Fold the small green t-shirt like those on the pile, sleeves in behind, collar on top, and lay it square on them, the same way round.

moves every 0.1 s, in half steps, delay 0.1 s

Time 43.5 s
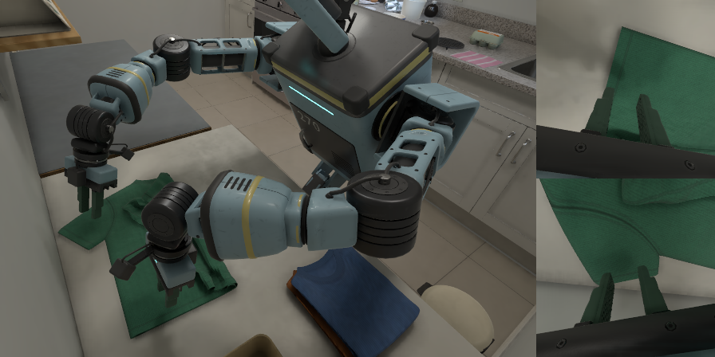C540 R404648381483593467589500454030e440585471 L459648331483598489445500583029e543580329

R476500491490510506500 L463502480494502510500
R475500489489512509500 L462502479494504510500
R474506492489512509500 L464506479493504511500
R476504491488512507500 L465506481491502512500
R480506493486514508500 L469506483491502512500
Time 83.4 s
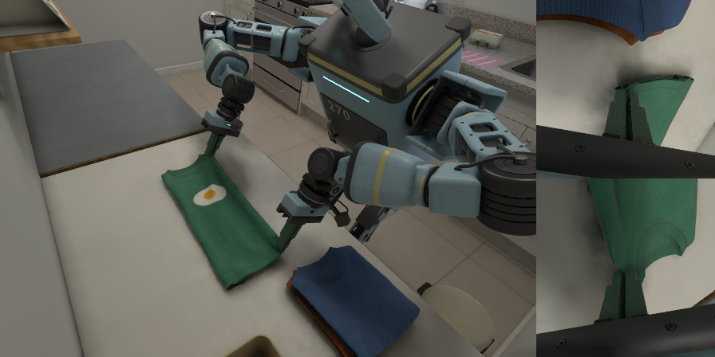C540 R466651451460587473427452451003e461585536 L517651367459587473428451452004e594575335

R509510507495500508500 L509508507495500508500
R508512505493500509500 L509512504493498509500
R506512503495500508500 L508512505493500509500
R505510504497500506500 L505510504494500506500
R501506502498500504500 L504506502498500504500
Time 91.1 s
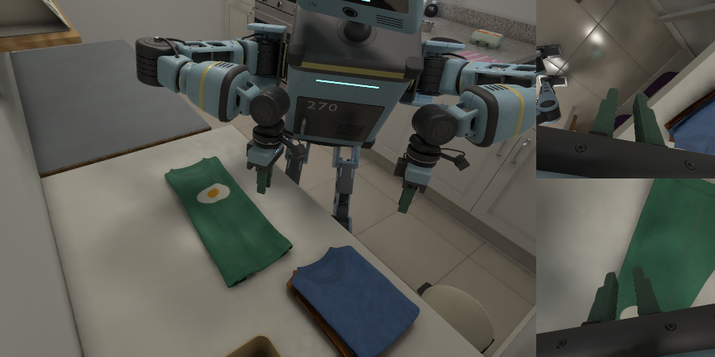C540 R507638400499600491460491409020e439577442 L591638388498599485460486409021e666565408

Le511554491
Le511560491
Re500498500 Le505558492
Le503560494
Le501560495
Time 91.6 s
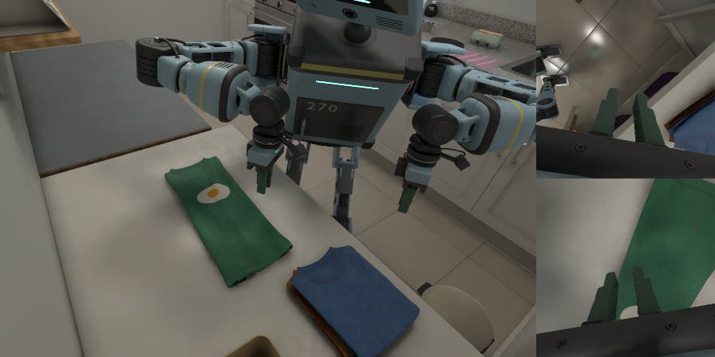C540 R507638400499600490460491409020e439577442 L591637388498599485460486409021e669579406

Le498556497
Le494556497
Le492558498
Le487562498
Le486558499
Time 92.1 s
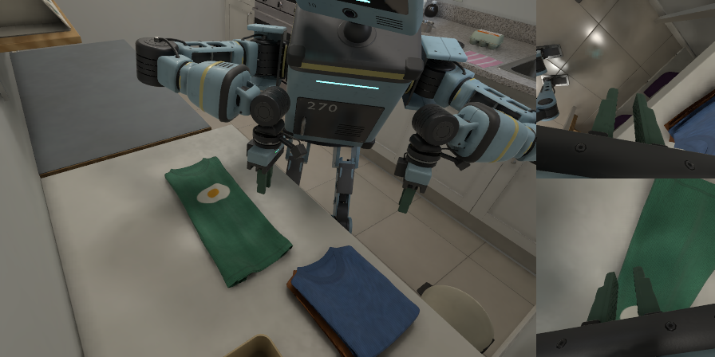C540 R507638400498600490460491409020e439577442 L591637388498599485460486409021e668596405

Le484556500
Le480558502
R500500500500500500526 L497500499500502500526e476556503
R494500497500506500500 L488498500497506499500e473536497
R485498495500514500500 L478496499496510498500e476510491
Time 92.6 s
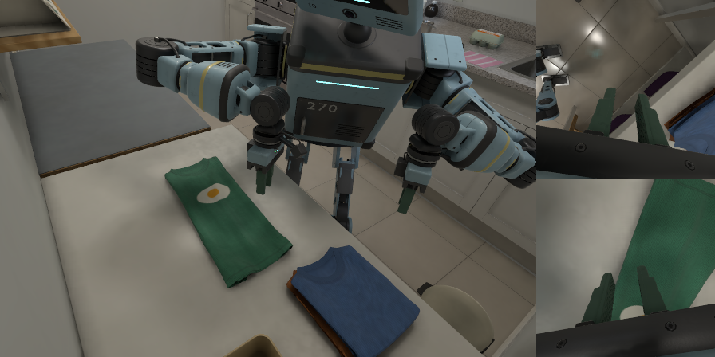C540 R506637400498600490458491410043e439577442 L590637388497599485458485410040e662613405

R483496494499518498500 L472494500496514498500
R483498494499518498500 L471494498497514499500
R482500492499520498500 L468494498497516499500
R479498492499522498500 L467494499496518498500
R477498493497524499500 L463496501496518498500
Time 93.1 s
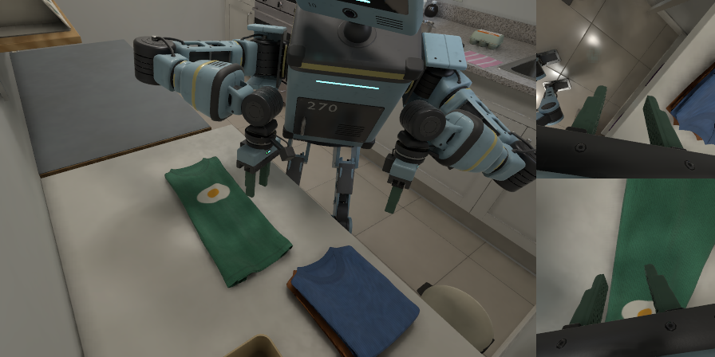C540 R501637398498599490442491419046e437578445 L582636388497598482445483418047e655612402

R477498493497524499500 L461494500496520498500
R477498493499526498500 L461494500496520498500
R476498491499526498500 L459496501496522498500
R476498491499528498500 L457496502496522498500
R476498491499528498500 L457494502496522498500
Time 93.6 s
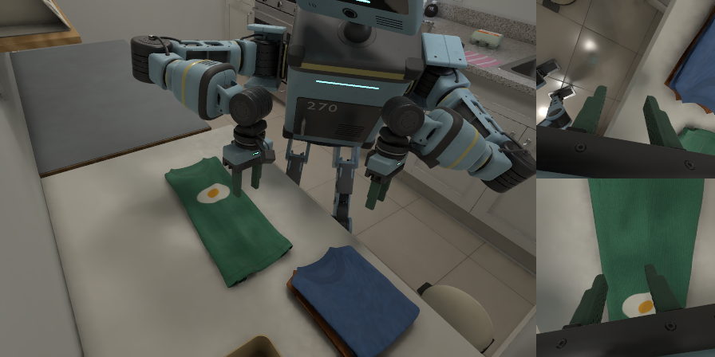C540 R494636396497599489424490436046e434578448 L570634388496598479430482431047e645610398

R476498491499530498500 L455496503495524499500
R476498491497530499500 L453498502495526499500
R476498491497532499500 L451498503496526498500
R475500494499532498500 L452498505496526498500
R475500494499532498500 L450498506495526499500
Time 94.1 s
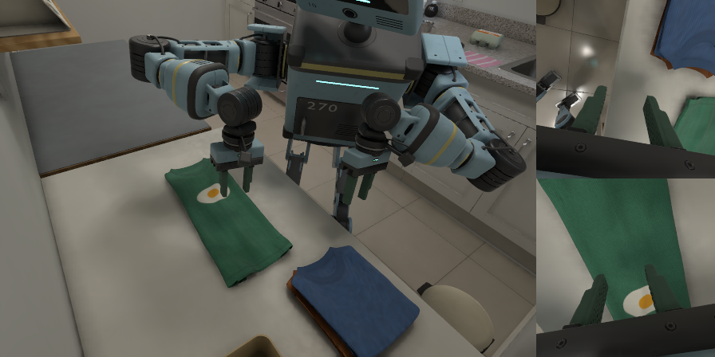C540 R488636393495599488409491459046e433579450 L559634389493597477416482448047e636608396

R475500494497534499500e494494510 L450498506495526499500
R478500494497534499500 L451498508495526499500
R478498494499534498500 L450498509495528499500
R479500496499534498500 L451498511494528497500
R479500496498534497500 L451498511495528496500
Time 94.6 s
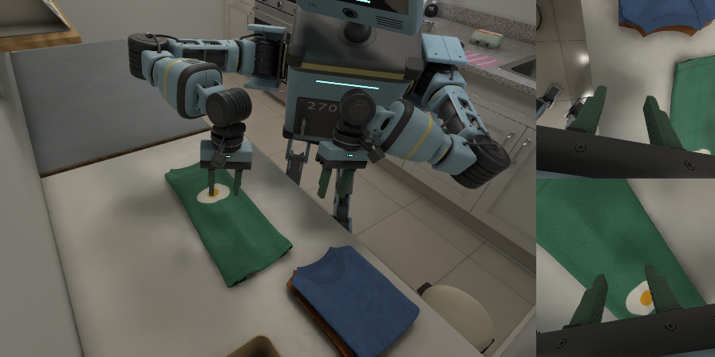C540 R481636392493599489401492493046e431579453 L544633392488596474405482475047e623604395

R482500497498532497500 L450500513496530498500
R482502497499530498500 L450502513495532499500
R483502499497530499500 L451502515494534497500
R485502498497528499500 L452504517494534497500
R485502498499528498500 L450504518494534497500
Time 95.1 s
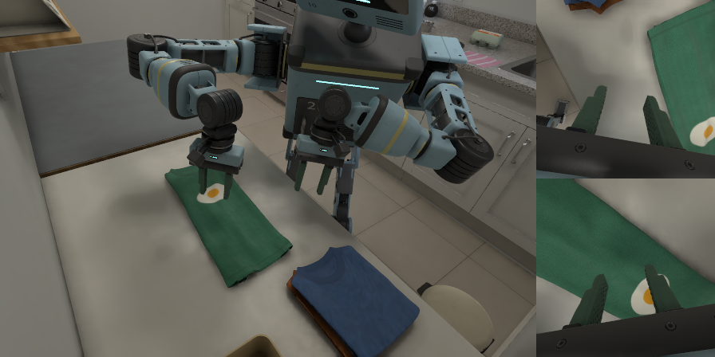C540 R476636391491599489403494523046e430580455 L530633396483595473401484507047e612602396

R486504499499528498500 L452506517494534497500
R486504499499528498500e497498506 L452506517494532497500
R486506499499528498500e499496503 L455508518494532497500
R487506498497528499500 L455510518494532497500
R488506500497526499500 L455508518495530499500
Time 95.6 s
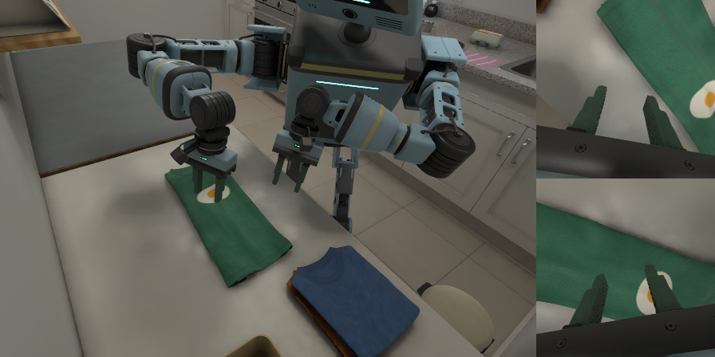C540 R473637391490599490413496548046e429580457 L517635401478594473408489538047e602600398

R488508500499526498500 L456510517495528499500
R488508500499526498500 L458512516495528499500e471506510
R488508500499524498500 L460512515496528498500e469504511
R490508499499522498500 L462512513495528496500e474502511
R490508499500522500500 L463512512495526499500
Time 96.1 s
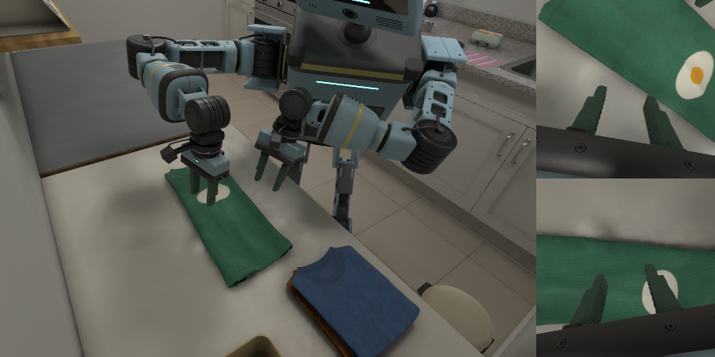C540 R469639391489599491426498568046e428581457 L505639406474593476422494562047e594600401

R490510499500520500500 L465514511495524499500
R492514498499518498500 L468516509496522498500
R492518498499516498500 L470520508496520498500
R493526500498514501500 L470528508497518499500
R493534500498510501500 L472534507497516499500
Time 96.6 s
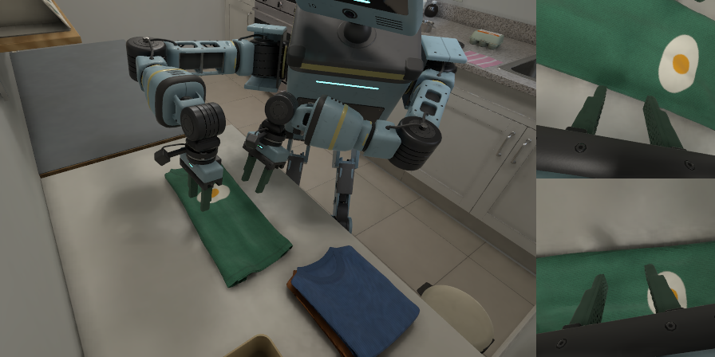C540 R467643390489599492438499578046e428583458 L497643408471593477435498576047e589601404

R495538499499508498500 L474538506497516499500
R494536497499508498500 L477536504497514499500e485528514
R495524499500506500500 L488522503497508499500e490526511
L496508500
hold
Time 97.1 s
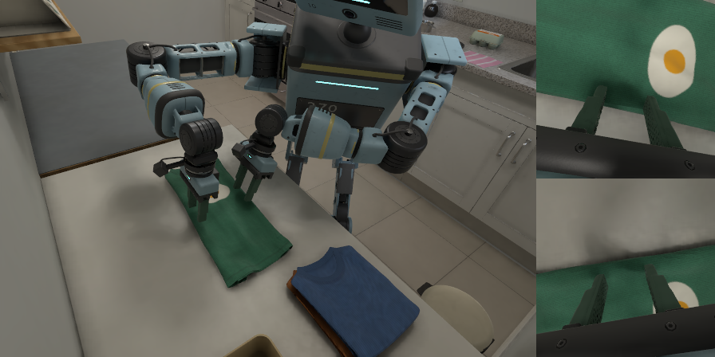C540 R466651390489599492444500583046e428586457 L492651410469593479443500582047e584606407

hold
R502504499 L500502500
R502508499 L500506500
R501512502 L502510499
R501512502 L502512499
R503514501e502496496 L500512500
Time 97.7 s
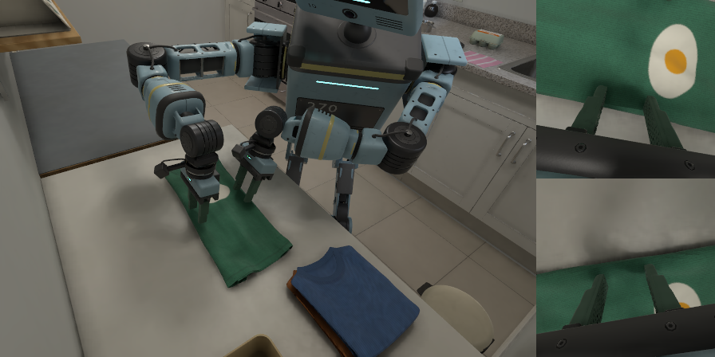C540 R466653390488599492444500583046e428587457 L492653409469593479443500582047e584607407

R502516499e502498496 L500512500
R500514500 L500514500
R500514500 L500514500
R500512500 L500512500
R500510500 L502508499
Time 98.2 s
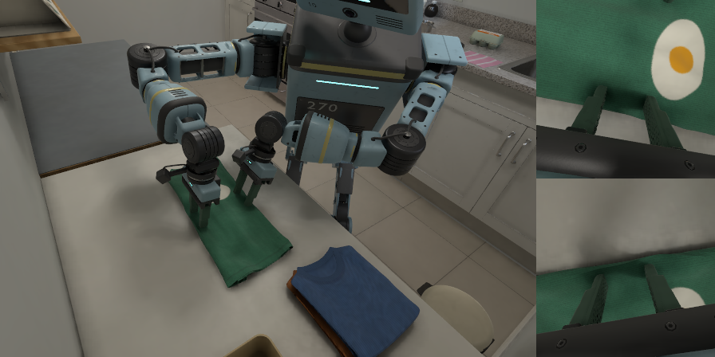C540 R466657390489599492444500583046e428587456 L492656410469593479443500582047e585608407

L502506499
hold
hold
hold
R500506500500500500497 L500506500502500499497
hold
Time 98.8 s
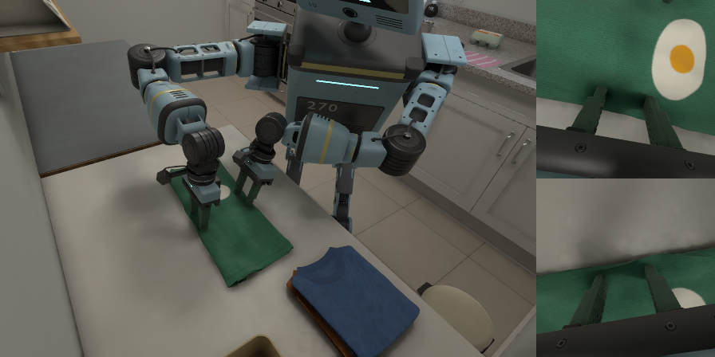C540 R466657390488599492444500583046e428587456 L492657410469593479443500582046e585609407

hold
R500506500502500499497 L501506497500500500497
hold
R500506500500500500497 L500506500499500498497
hold
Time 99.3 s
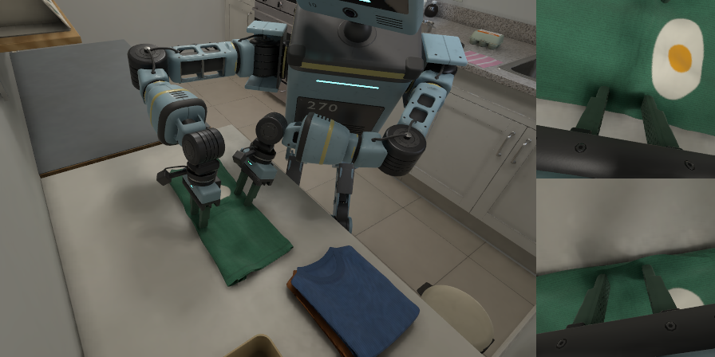C540 R467657390489599492443500582039e428587456 L492657409469592479443500582039e585609407

R498506501500500500497 L499506498502500499497
hold
R498506501500500500497 L501506497500500500497
hold
R498506501502502499497 L500506500500500500497
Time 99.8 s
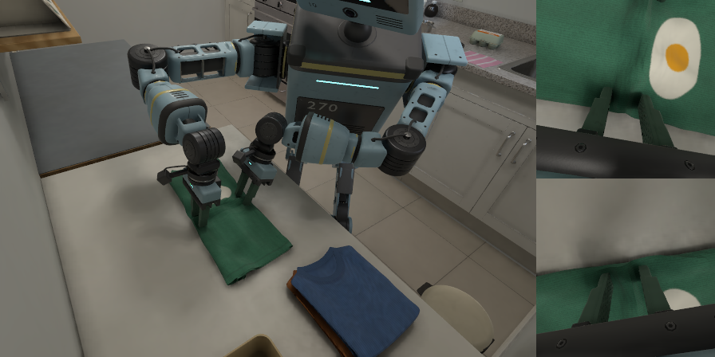C540 R467657390488599491443500582033e428587456 L492657410469592479444500583034e585609407

hold
R500506500500500500497 L501506497501500497497
hold
R498506501500500500497 L500506500500500500497
hold
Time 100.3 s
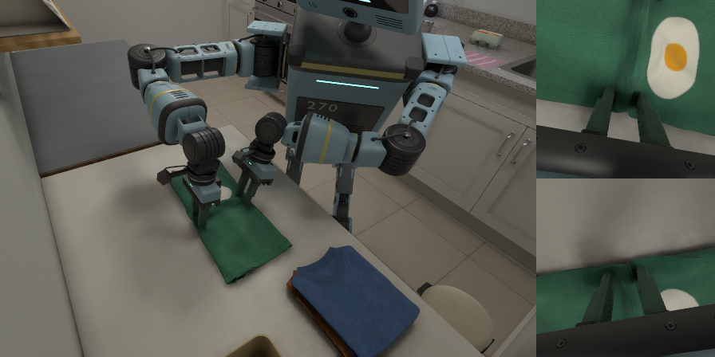C540 R467657390489599491444501583026e428587456 L492656410469593479444500583026e585608408

R498506501502500499497 L501506497502500499497
hold
R498506501501500502497 L500506500500500500497
hold
R500506500500500500497 L499506498499500498497
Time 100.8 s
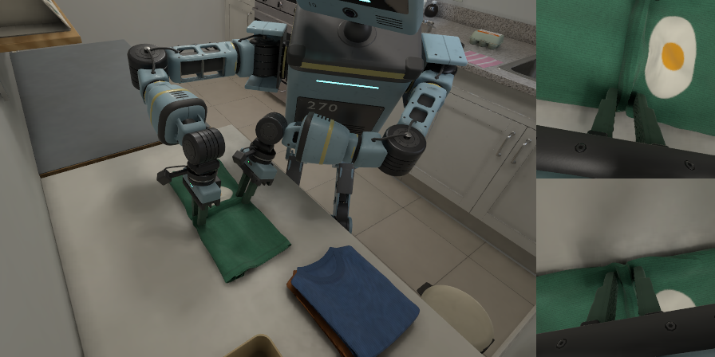C540 R467657390488599492444500583021e428587456 L492657410468592479444500583021e585609407

hold
R498506501502500499497 L499506498502500499497
hold
R500506500500500500497 L501506497500500500497
hold
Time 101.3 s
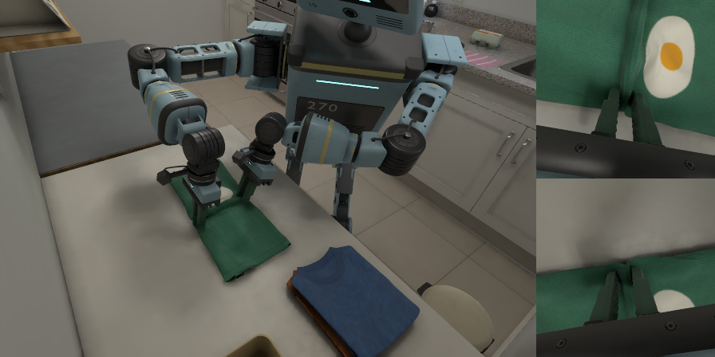C540 R467657390489599492443500582015e428588456 L492657410469593479444500583015e585608408

R498506501500500500497 L502506499499500498497
hold
R498506501502500499497 L501506497500500500497
hold
R498506501501502502497 L501506497502500499497
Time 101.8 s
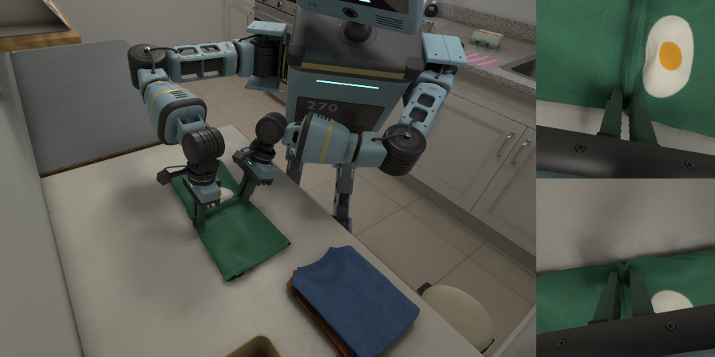C540 R467657390489599492443501582012e428588456 L492657410468592479444500583010e585608407

hold
hold
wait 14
R498494501502500499497 L500492500499500498497
R498480501502500499497 L500480500
R497470499500500500497 L500470500500500500500
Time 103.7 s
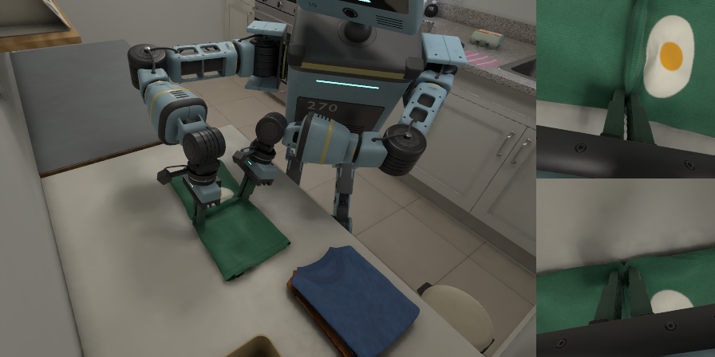C540 R467657390488599492444500583010e428587456 L492656409469593479444500583004e585608407

R498464501500500500497 L502464499
R500460500 L502460499
R500458500501498502500 L503458501501500502504
R501456502 L503456501504500502500
R504454502504500502500 L504454500e504488495
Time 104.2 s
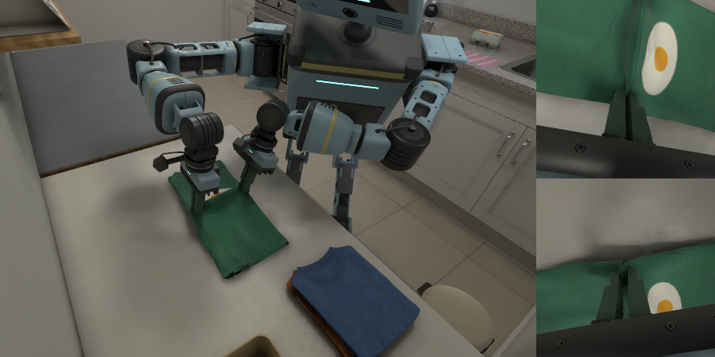C540 R466646390488599493443499582008e428583457 L492645409468593480444499583004e585602406

R504450502504500502497e508474493 L504450502503500501500e502484496
R505448501504500502504 L504448502504500502500
R506444503504500502500 L506444503504500502500
R506446503504500502500 L508446502504500502500
R506446503504500502500 L508444502504500502500
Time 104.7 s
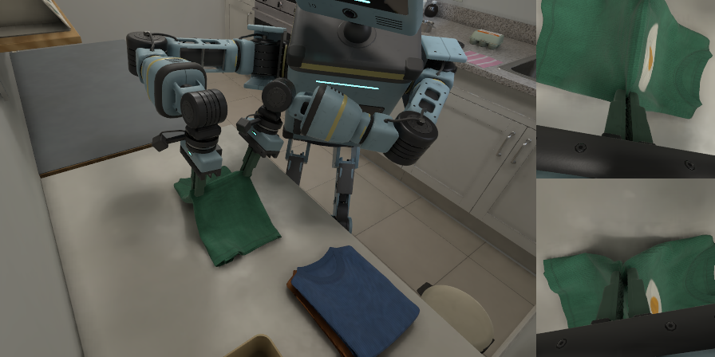C540 R467631391486599496443495582007e430577456 L494630410466593483444495583004e586596404

R509444504506500503500 L510444501504500502500
R511444503506500503500 L513444502505500504500
R511446503505500504500 L513446502505500504500
R514446504505500504500e514468492 L514446504506500503500
R516446504505500504500 L515446505506500503500
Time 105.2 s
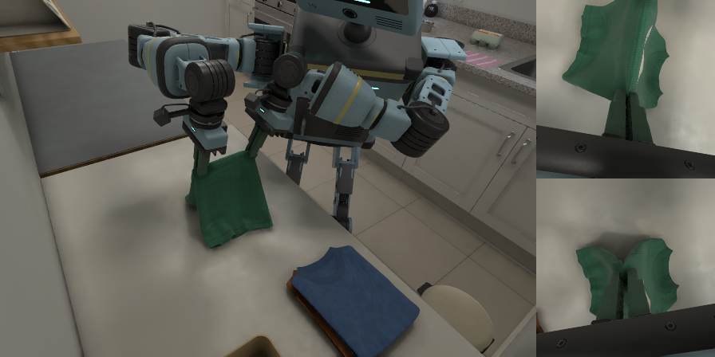C540 R470616392483598500444490582007e433570453 L497615410464592487444490582004e589589403

R516448504505500504500 L516448504505500504500
R516450504505500501500 L517450501504500502500
R516454504505500501500 L518454503504500502500
R518454503505500504500 L516456504506500503500e516466495
R520458502505500504500e523464491 L516458504505500504500e520466495
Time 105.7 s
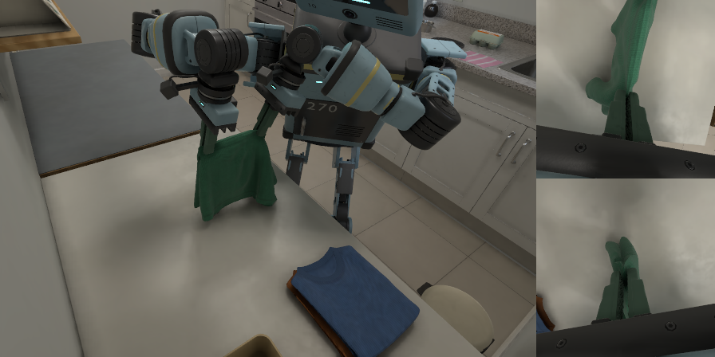C540 R474603393480598505444485582007e437565450 L501602411461592490445485582004e591584402

R520462502505500504500e525456495 L520462502505500504500
R518464503505500504500e522466494 L518466503505500504500
R518470503504500502500e520478491 L517468501505498501500
R517472501504500502500 L517472501504500502500
R514476501504500502500 L514476504504500502500
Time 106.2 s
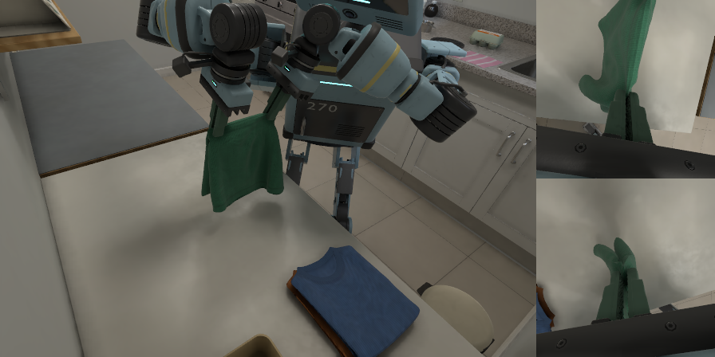C540 R480593394477597509445479581007e443556447 L506592412458591495445479581004e596578400

R508486502 L510486501
R503496501
hold
hold
hold
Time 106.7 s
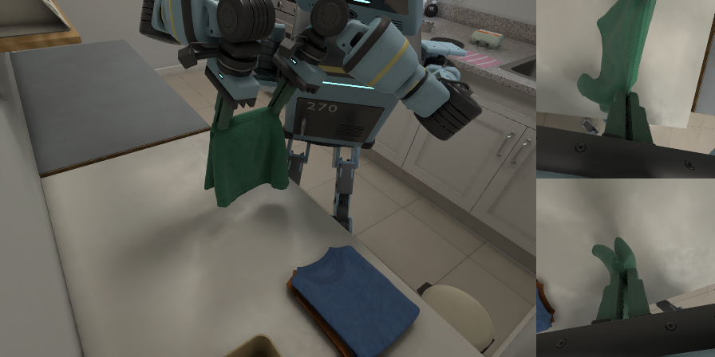C540 R482590394476597510445478581007e446554446 L508589412457590496445478580004e597577400

hold
hold
hold
hold
hold
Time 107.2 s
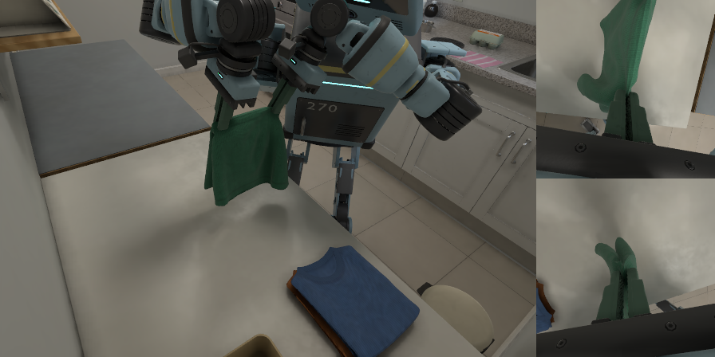C540 R482590394476596510445478581007e446554446 L508589412458590496445478580004e597577400

hold
hold
hold
hold
hold
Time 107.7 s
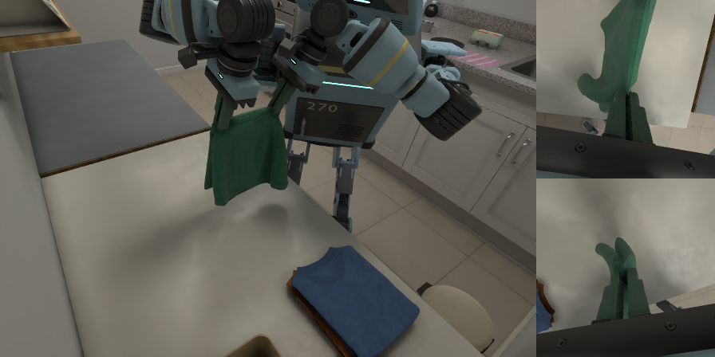C540 R482590394476596510445478581007e446554446 L508589412458590496445478580004e597577400

hold
hold
R494504497 L495504496
R489510493499500498500 L489508493497500499500
R487512489496500498500 L486512492496500498500
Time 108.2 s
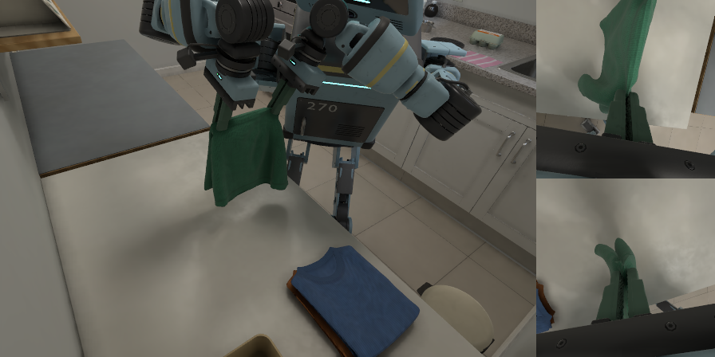C540 R480591393476597510445478581007e445555446 L507590412458591495445478581004e597577400

R487514489496500498500 L485514490496500498500
R485516490496500498500 L487516489496500498500
R485516490496500498500 L487518489496500498500
R487518489495500496500 L484518489496500498500
R487522489494500497500 L485520490494500497500
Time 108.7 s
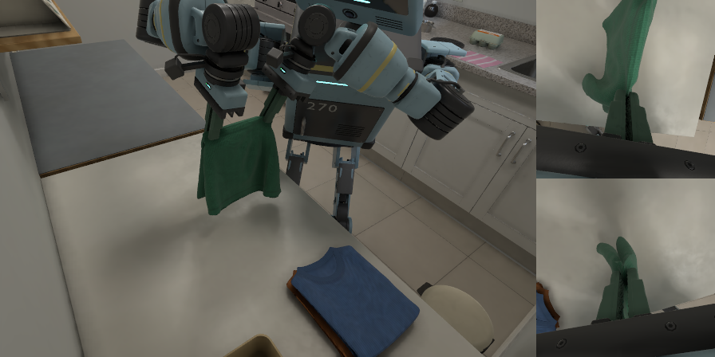C540 R476595390479598506444483581007e442558447 L503594409460591492444483581004e594578402

R485524490494500497500 L488522491494500497500
R486524492495500496500 L488524491495500496500
R488526491495500496500 L488528491495500496500
R489528493494500497500 L489530493494500497500
R491530493492500495500 L491530493494500497500
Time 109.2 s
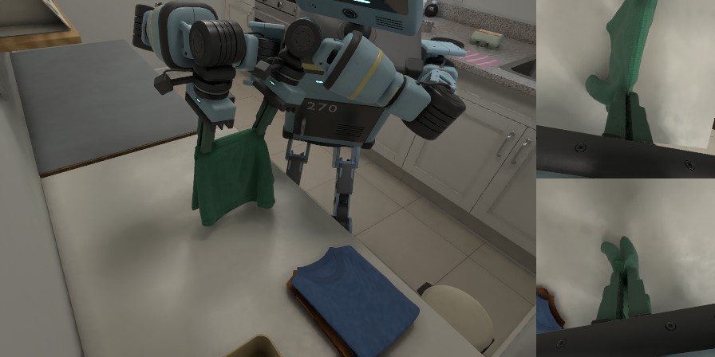C540 R473602388482598501444489582007e438562450 L500602406464592487444489582004e591579403

R491530493492500495500 L491530493494500497500
R494530494495500496500 L492530495495500496500
R495530496496502498500 L496528498495500496500
R499530498496500498500 L499528498496500498500
R500528500 L500528500
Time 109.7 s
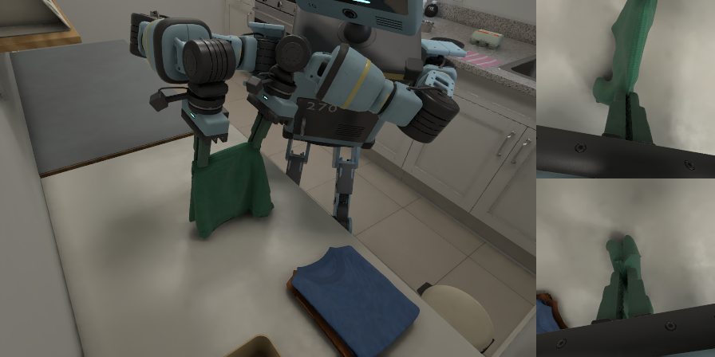C540 R471611387486599496444495582007e435567452 L498610405466593483444495583004e589582403

R497526499497500499500 L499528498499500498500
R497524499 L499524498
R500522500e498500504 L500522500499500498500
R500520500499500498500 L500522500497500499500
R500518500 L500520500
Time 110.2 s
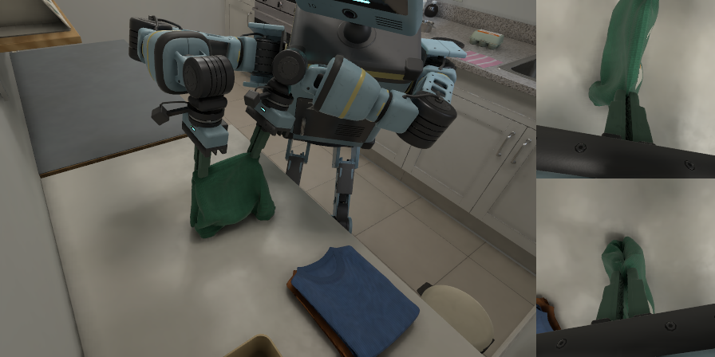C540 R471617387487599495443497582007e434569453 L498617405467593481444497583004e589585403

R500518500 L500516500
R499510498
L500502500
hold
hold
hold
